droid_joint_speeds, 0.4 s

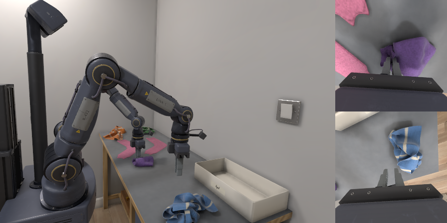R joints -3 20 -10 96 -18 63 17, 456 -295 896, 0 0 -100, -26 -96 0, 18. L joints 2 35 11 108 -36 45 38, 439 160 777, 0 -3 -100, 6 -100 3, 5. Torso joints 410. Base. Camera 94 -906 1231, 44 89 -14, 90 -44 4

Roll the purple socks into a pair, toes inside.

[0.00, 0.00, 0.00, 0.00, 0.00, 0.00, 0.00, 0.84, 0.01, -0.06, 0.03, 0.00, 0.05, 0.05, -0.03, 1.00, 0.000, 0.000, 0.000, 0.000]
